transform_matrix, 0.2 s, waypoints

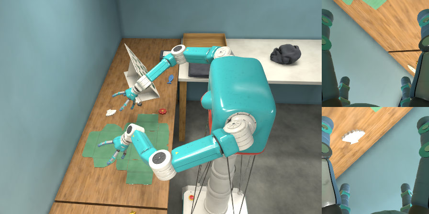R 640 -267 995, 69 2 -72, 72 0 69, 126, tips 0 -73 123, 72 0 123, 0 72 123, -72 0 123. L 625 131 997, 67 1 -74, -74 -3 -67, 126, tips 0 73 123, 73 0 123, 0 -73 123, -73 0 123. Base. Camera 249 983 2102, 9 -74 -67, -100 -8 -4
right matrix: -0.021 0.723 0.691 0.640 1.000 0.005 0.025 -0.267 0.015 0.691 -0.723 0.995; gripper: 0.126; thumb: 0.000 -0.073 0.123; index: 0.072 0.000 0.123; middle: 0.000 0.072 0.123; ring: -0.072 0.000 0.123
left matrix: 0.026 -0.740 0.672 0.625 -1.000 -0.028 0.007 0.131 0.013 -0.672 -0.740 0.997; gripper: 0.126; thumb: 0.000 0.073 0.123; index: 0.073 0.000 0.123; middle: 0.000 -0.073 0.123; ring: -0.073 0.000 0.123
base: 0.000 0.000 0.000

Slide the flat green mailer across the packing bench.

right matrix: -0.021 0.741 0.672 0.636 1.000 0.018 0.011 -0.260 -0.004 0.672 -0.741 0.988
left matrix: 0.026 -0.740 0.673 0.625 -1.000 -0.028 0.007 0.131 0.013 -0.672 -0.740 0.997
